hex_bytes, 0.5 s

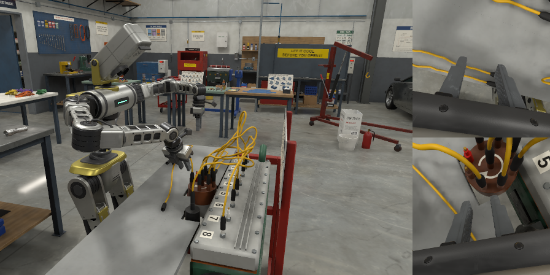R -81 466 1136, 27 84 47, 87 0 -48, 27. L -35 414 1587, 0 100 0, -16 0 -99, 41. Base. Camera 610, 0 28 96, 100 -2 0

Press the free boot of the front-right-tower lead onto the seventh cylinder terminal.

60977C68393856E553A1B800800800800800800A13800800800
